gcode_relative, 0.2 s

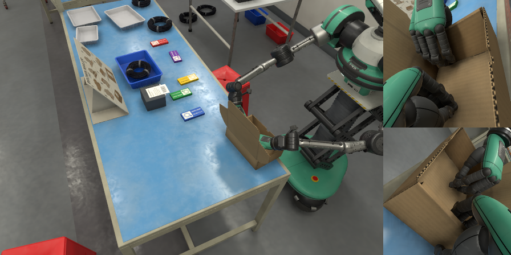R 636 -79 773, 26 8 -96, -14 99 4, 29, tips 16 28 123, 21 71 125, 4 72 125, -13 70 122, -27 72 109. L 604 52 766, 10 -15 -98, -54 82 -18, 0, tips 14 -47 122, 22 -50 125, 4 -47 123, -13 -51 122, -28 -53 109. Base. Camera 1191 617 1794, -26 -59 -76, -92 39 1

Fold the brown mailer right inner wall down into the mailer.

T1 G91 G1 X0.4 Y-1.8 Z1.8 A2.8 B0.5 C1.0 S10.3
T1 M100 (thumb) -0.5 4.9 -0.9
T1 M100 (index) -0.9 -3.6 0.0
T1 M100 (middle) 0.0 -2.3 0.3
T1 M100 (ring) 0.0 -1.2 0.0
T1 M100 (little) 0.0 -1.0 0.0
